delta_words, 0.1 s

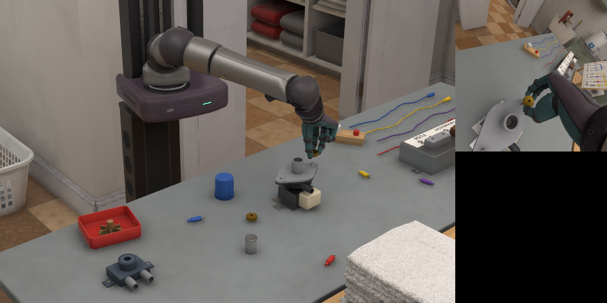R 223 889 1753, 0 100 0, 52 0 86, 19, tips 15 29 124, 24 63 125, 5 63 125, -10 42 56, -22 41 51. Base. Camera 1014, 0 45 89, 100 0 0

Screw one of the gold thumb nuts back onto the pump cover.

R left 1 down 10 near 1 tipaway 0 close 15t503526490i497486495m500487494r500500500l500500500 B500500500
